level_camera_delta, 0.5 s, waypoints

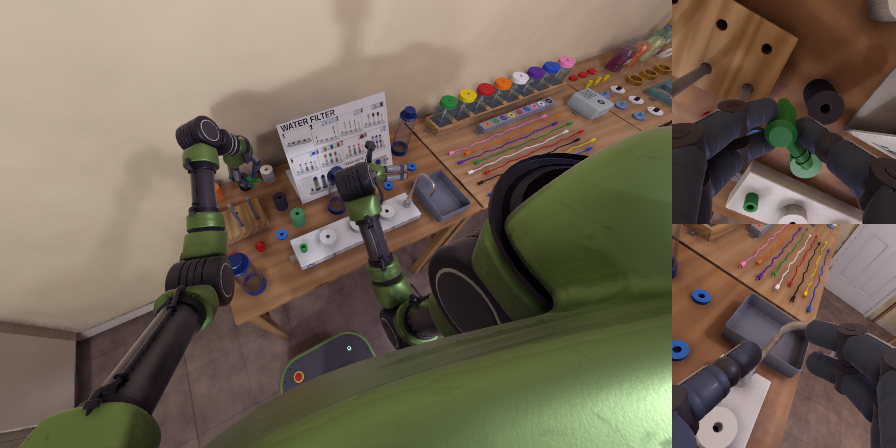R 176 562 506, 79 39 48, 61 -55 -57, 28, tips 0 -23 146, 12 22 147, -12 22 147. L -279 639 538, 0 100 1, 61 -1 79, 9, tips 0 15 145, 12 -12 146, -12 -11 146. Base. Camera 830, 0 87 50, 100 0 0

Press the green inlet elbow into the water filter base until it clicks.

R500500500500500500499t500500500i500500500m500500500 L615524386500574500491t500486494i500511496m500511496 B500500500
